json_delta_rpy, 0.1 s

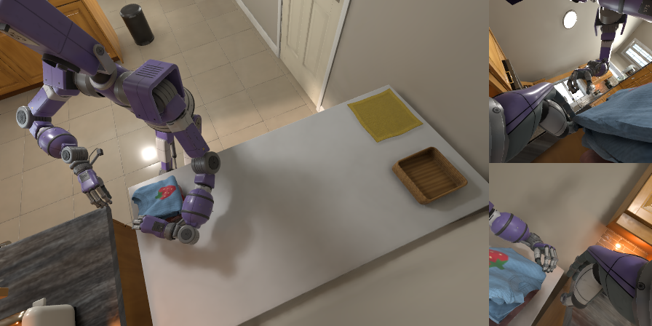R 404 26 965, 34 48 -81, 47 66 59, 34, tips 14 22 124, 21 71 125, 4 72 125, -12 72 121. L 434 171 902, 12 -81 -58, -7 57 -82, 6, tips 15 -37 124, 21 -57 125, 4 -58 125, -13 -57 122. Base. Camera 487 727 1833, -41 -24 -88, -35 93 -9

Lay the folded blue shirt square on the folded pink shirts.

{"left": {"position": {"x": 0.6, "y": -1.0, "z": 0.8}, "grip": 0.15, "thumb": {"thumb_x": 0.1, "thumb_y": -3.9, "thumb_z": -0.1}, "index": {"index_x": -0.1, "index_y": 3.8, "index_z": 0.4}, "middle": {"middle_x": 0.0, "middle_y": 4.5, "middle_z": -0.1}, "ring": {"ring_x": 0.0, "ring_y": 2.8, "ring_z": -0.1}}}
